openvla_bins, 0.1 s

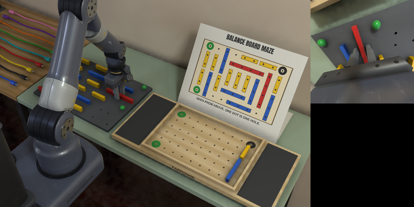R -147 -38 1658, 2 74 67, -57 56 -60, 26. Base. Camera 1130, -2 -73 -68

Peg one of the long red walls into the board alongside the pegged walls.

128 128 128 129 127 129 0 128 128 128
